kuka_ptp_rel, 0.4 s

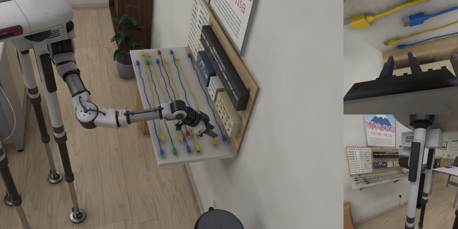R joints 103 70 -75 79 72 -51 -5, 646 -609 865, 69 -31 -65, 41 91 1, 38. Torso joints 598. Base. Camera -211 -1331 1988, 47 55 -69, 81 -58 8

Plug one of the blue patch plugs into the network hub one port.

PTP_REL {A1 -2.55, A2 0.25, A3 -0.27, A4 -3.95, A5 0.86, A6 1.59, A7 -1.45}
SET_torso({t1 0.9})
